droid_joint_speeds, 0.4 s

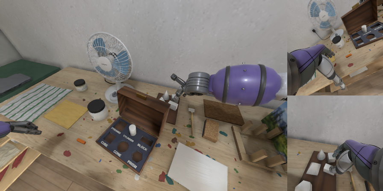R joints 111 48 -111 106 -138 63 -61, 571 -180 267, 19 28 -94, 81 -58 -1, 34, tips 15 22 124, 23 71 125, 6 71 125, -10 40 66. L joints 25 141 -59 137 66 13 33, 272 389 325, 0 0 -100, -96 29 0, 96, tips 15 12 123, 21 -106 124, 4 -106 125, -13 -107 122. Torso joints 483. Base. Head 0 43. Camera 142 0 671, 73 0 -68, 0 -100 0

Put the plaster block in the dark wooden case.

[-0.15, -0.05, -0.02, -0.10, -0.15, -0.08, 0.08, 0.64, 0.000, 0.000, 0.000, 0.000, 0.000, 0.000, 0.000, 0.000, 0.000, 0.000, 0.000, 0.000, 0.00, 0.00, 0.00, 0.00, 0.00, 0.00, 0.00, 0.00, 0.000, 0.000, 0.000, 0.000, 0.000, 0.000, 0.000, 0.000, 0.000, 0.000, 0.000, 0.000, 0.000, 0.000, 0.000, 0.000, 0.00, 0.00]
